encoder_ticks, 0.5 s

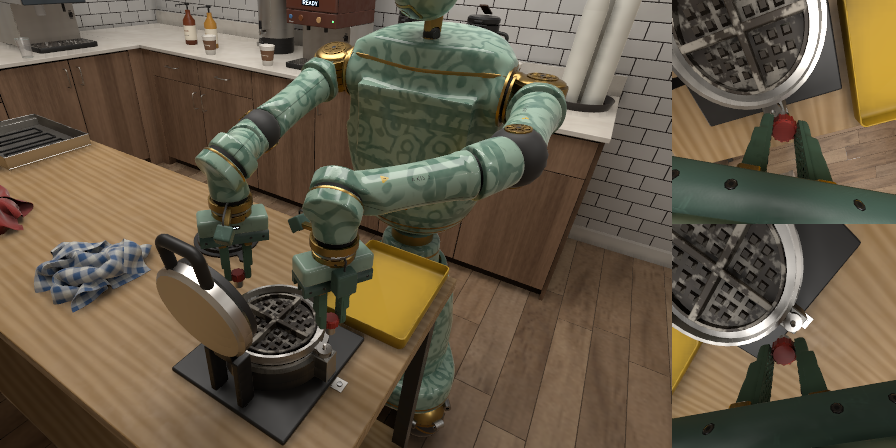R joints 80 6 -53 53 99 -130 -146, 624 -99 125, 1 0 -100, 77 -64 1, 23. L joints 99 10 -96 53 124 -101 133, 626 99 127, 1 1 -100, -86 51 -1, 23. Torso joints 290. Base. Camera 1044 348 604, -73 -43 -53, -53 85 4
2959,2111,1449,2653,3179,564,381,23,3170,2164,952,2646,3460,894,3559,23,290,0,0,2048

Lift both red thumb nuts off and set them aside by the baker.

2881,2216,1388,2917,3280,526,577,0,3125,2255,1026,2865,3403,844,3086,0,289,0,0,2048
